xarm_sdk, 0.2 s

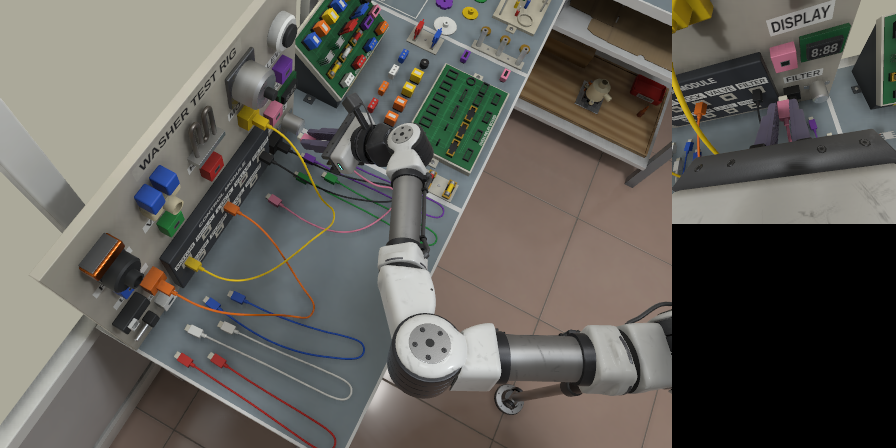R 906 37 182, 79 22 -58, 26 -96 0, 16. Camera 543 465 1095, 21 -34 -92, -72 -69 9
arm.set_servo_cartesian([906.3, 36.8, 181.7, -179.7, -54.7, 15.2])
arm.set_gripper_position(122)

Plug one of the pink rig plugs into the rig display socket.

arm.set_servo_cartesian([941.4, 33.5, 189.3, -179.8, -54.9, 15.1])
arm.set_gripper_position(0)
